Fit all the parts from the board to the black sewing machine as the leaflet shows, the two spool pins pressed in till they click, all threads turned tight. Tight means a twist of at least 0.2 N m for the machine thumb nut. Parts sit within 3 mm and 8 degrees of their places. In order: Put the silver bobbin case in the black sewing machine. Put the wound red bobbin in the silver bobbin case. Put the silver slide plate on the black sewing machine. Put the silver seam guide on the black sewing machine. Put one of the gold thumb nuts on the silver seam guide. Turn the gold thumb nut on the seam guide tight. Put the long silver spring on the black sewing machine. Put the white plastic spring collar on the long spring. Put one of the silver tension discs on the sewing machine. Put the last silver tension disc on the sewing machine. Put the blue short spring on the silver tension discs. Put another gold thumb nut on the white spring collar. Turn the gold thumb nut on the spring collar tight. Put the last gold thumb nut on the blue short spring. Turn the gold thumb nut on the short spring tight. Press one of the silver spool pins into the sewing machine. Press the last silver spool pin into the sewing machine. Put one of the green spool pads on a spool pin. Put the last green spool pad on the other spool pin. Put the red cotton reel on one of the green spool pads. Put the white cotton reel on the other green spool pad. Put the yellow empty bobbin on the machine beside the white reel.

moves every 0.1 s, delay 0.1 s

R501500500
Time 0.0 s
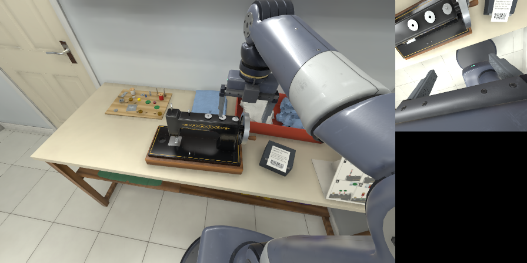C548 R532581338500600500598500481110e544525254

R501497499
R500491499e500491500
R500483500e500482500
R501477500e500478500
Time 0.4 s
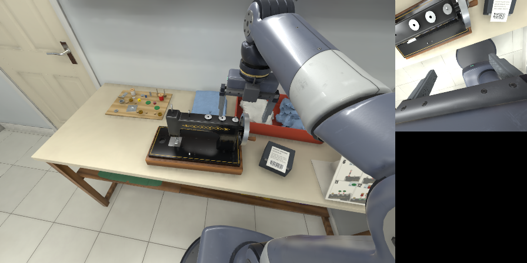C548 R532580338500600500598500481110e544526254

R501473500e500479500
R501476499e500479500
R500478500e500479500
R501479500e500479500
